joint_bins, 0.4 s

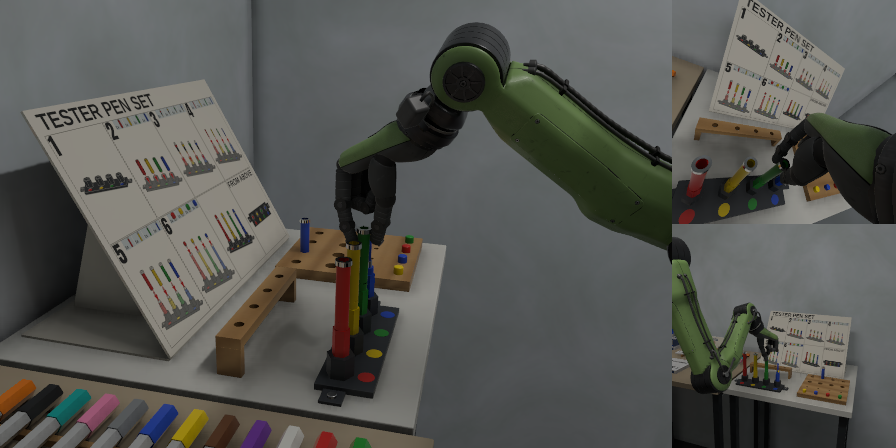R joints 1 18 126 -93 31, 454 -264 982, 3 -1 -100, 91 -42 3, 0, tips 5 38 125, 27 55 126, 7 44 75, -10 41 66. Torso joints 812. Camera 269 366 1208, 31 -90 -31, -94 -34 3

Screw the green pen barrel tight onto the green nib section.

128 128 128 128 128 0 132 129 128 126 126 127 128 128 128 128 128 128 128
